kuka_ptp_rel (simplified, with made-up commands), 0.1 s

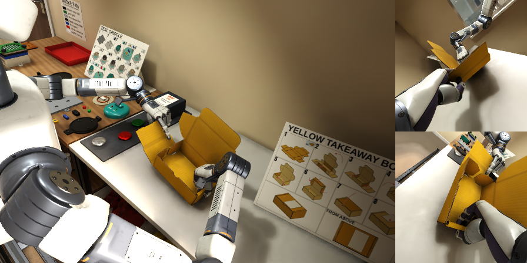R joints 42 32 -47 92 79 -76 -51, 517 -94 829, 0 1 -100, 0 100 1, 9, tips 14 33 124, 21 56 124, 4 59 125, -13 62 121, -27 61 109. L joints 39 55 -46 94 119 -57 -70, 520 187 890, 8 -41 -91, -17 89 -42, 0, tips 32 -75 94, 29 -110 122, 6 -41 59, -10 -38 59, -22 -37 55. Torso joints 683. Base. Camera 72 -609 1575, 50 64 -59, 81 -58 6

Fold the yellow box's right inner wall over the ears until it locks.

R: PTP_REL {A1 -0.01, A2 0.05, A3 0.04, A4 0.01, A5 0.06, A6 -0.01, A7 -0.04}
R: GRIP(0.0)
L: PTP_REL {A1 0.88, A2 0.32, A3 -2.80, A4 4.79, A5 -5.62, A6 5.53, A7 8.41}
